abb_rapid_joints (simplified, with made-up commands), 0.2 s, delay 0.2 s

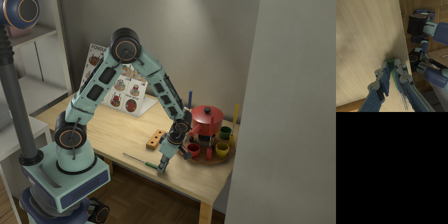R joints 35 29 -4 124 19 43 -157, 321 -160 23, -7 30 -95, -97 -22 0, 11. Torso joints 275. Base. Camera -423 -888 997, 61 57 -56, 69 -72 1
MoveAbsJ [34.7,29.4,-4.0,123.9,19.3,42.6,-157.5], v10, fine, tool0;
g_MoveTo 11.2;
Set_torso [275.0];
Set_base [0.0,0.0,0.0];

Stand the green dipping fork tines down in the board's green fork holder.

MoveAbsJ [34.4,28.3,-4.1,123.7,19.0,43.7,-156.8], v30, fine, tool0;
g_MoveTo 0.0;
Set_base [0.0,-0.1,0.0];
